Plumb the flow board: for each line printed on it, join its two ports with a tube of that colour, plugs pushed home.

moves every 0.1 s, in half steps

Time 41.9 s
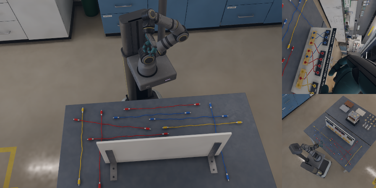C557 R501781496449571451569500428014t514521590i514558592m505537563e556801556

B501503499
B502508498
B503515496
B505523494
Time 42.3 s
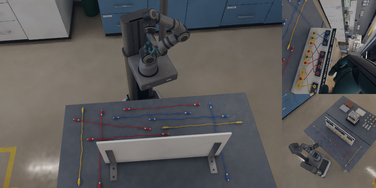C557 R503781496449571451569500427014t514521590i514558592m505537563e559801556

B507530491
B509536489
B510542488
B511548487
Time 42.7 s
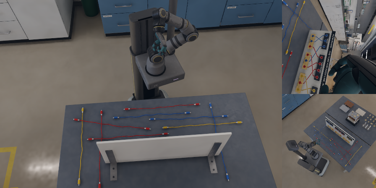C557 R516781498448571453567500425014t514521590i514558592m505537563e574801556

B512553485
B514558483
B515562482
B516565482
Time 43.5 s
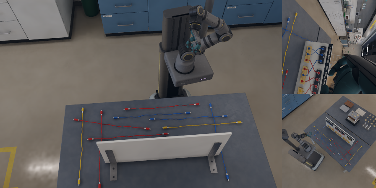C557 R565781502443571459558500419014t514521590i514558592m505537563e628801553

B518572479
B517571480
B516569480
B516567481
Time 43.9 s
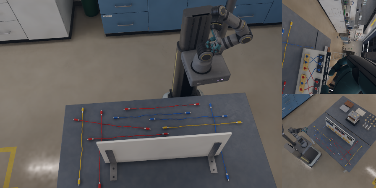C557 R593781501440571462553500415014t514521590i514558592m505537563e659801549

B516564482
B515561483
B513557484
B512552485
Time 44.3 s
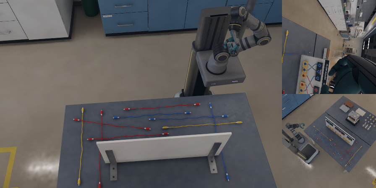C557 R617781499439571465549500413014t514521590i514558592m505537563e685801544

B511546486
B510540488
B508534490
B506528492
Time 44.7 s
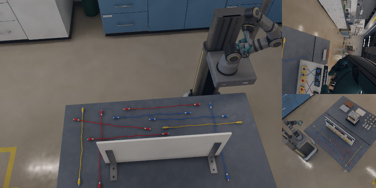C557 R633781497437571468546500411014t514521590i514558592m505537563e702800539

B504521494
B503514496
B502507498
hold
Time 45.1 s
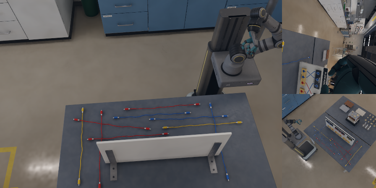C557 R638781497437571469544500410014t514521590i514558592m505537563e709800538

hold
hold
hold
hold
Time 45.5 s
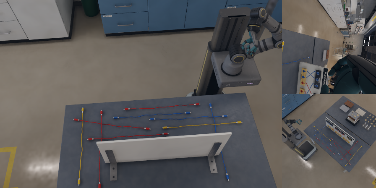C557 R638781497437571468544500410014t514521590i514558592m505537563e709801538

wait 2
R496500498500500498500
R492500498498498494500
R482502497495496486500e489480516
R470506495491494476500e477464529
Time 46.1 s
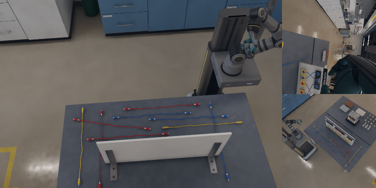C557 R638781497439572467545498411014t514521590i514558592m505537563e708799538

R458512492488492464500e466450539
R447520484486492455500e450438546
R439530475486490445500e432428551
R432540461485490435500e414420552
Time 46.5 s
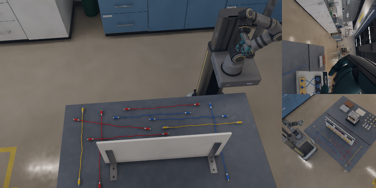C557 R631784495458581459547481414014t514521590i514558592m505537563e701790545

R432554443489490426500e394416549
R437566423495492420500e377416537
R448582402500492416500e363422522
R463596383508494416500e354432500
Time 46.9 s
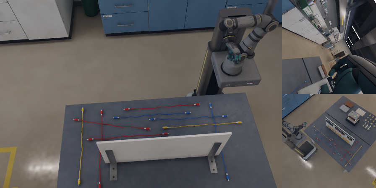C557 R622793485497589454538459417014t514521590i514558592m505537563e683777552

R483612371518496415500e349444478
R502628364529500419500e352458454
R526644367537500424500e363472434
R547656376543502430500e378488415
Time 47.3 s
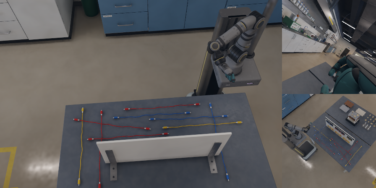C557 R622812465538586466520456412014t514521590i514558592m505537563e659769547

R563662389547504438500
R574662409550504448500
R581656429550504458500
R580642449547504468500e456522408
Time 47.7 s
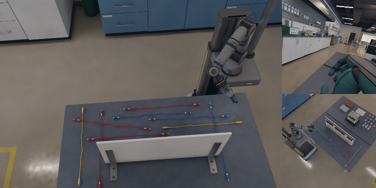C557 R634837450564576487508477403014t514521590i514558592m505537563e644770531

R573624465543502476500e472524417
R561602479535502482500e485522431
R546574488526502489500
R528546495516502495500
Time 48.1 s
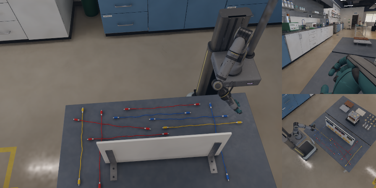C557 R644854446572569501505497400014t514521590i514558592m505537563e640773519

R514522497
hold
hold
hold
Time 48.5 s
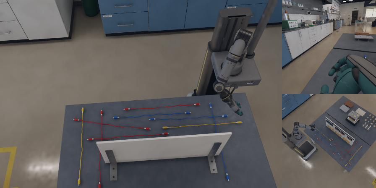C557 R646857445573569503505500400014t514521590i514558592m505537563e640774518

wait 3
R500498500
hold
hold
R500500500
hold
R500500500
hold
R500512500
R500546500
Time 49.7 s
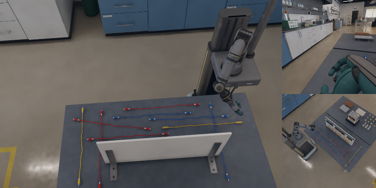C557 R646857446573569503505500400014t514521590i514558592m505537563e640774518

R500580500500500498500
R500604500
R500612500
R500616500
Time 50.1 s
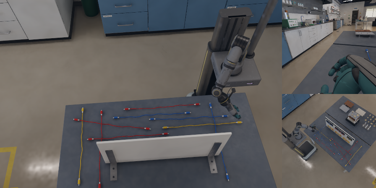C557 R647871446574568503505500400014t514521590i514558592m505537563e635779509

R500602500
R500570500
R500536500
hold
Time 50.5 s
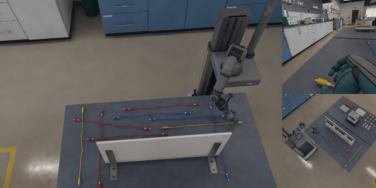C557 R646884446573568503505500400014t514521590i514558592m505537563e630786502

hold
hold
R510508492
R517516483502500500500
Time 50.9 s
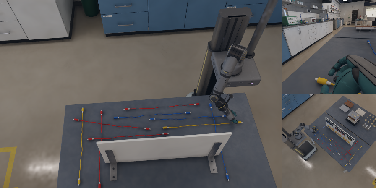C557 R647885445573568503505500400014t514521590i514558592m505537563e630787501

R525524475
R525528473
R519534479
R512536490
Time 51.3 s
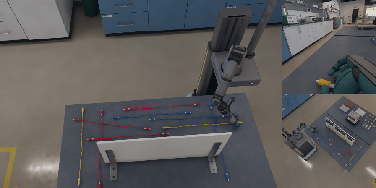C557 R651890442573568504505501400014t514521590i514558592m505537563e630790498

R504534496
R500526498
R500516500
hold
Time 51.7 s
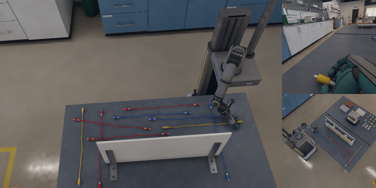C557 R651893441573568504505500400014t515521590i515557591m505537563e629793495

hold
Rt500505500i500495500
hold
hold
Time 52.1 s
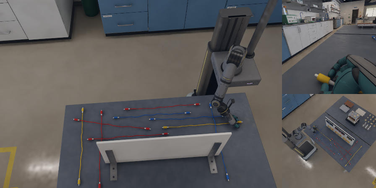C557 R651893441573568503505500400009t515524590i515554591m505537563e629793495

Rt499498501i500496501
Ri500496501
hold
Rt499498500i500496500
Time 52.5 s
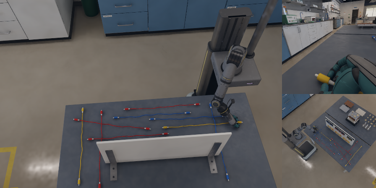C557 R651893441573568503505500400008t515523590i515550591m505537563e629793495

Ri500495500
hold
R500506502i500496501
Rt499503499i500498499
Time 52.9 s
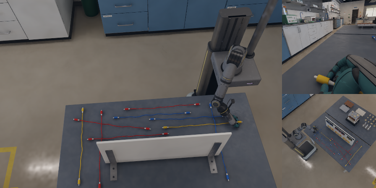C557 R651893441573568503505500400007t515522590i516546591m505537563e629793495

Rt500509497i502493496m500500498
Rt500515494i502489492m500500497
Rt500515494i502487492
R500498502t500515494
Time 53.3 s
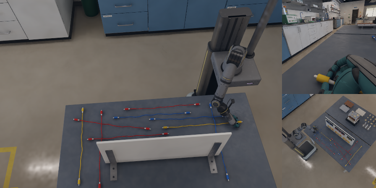C557 R651894441573568503505500400004t516525590i517546591m505537562e629793495

R500484500i502486491m500500497
R502458500t500515493i502485491
R500426500t501514493i502487492
R500402500t501511495i502489494m500500497
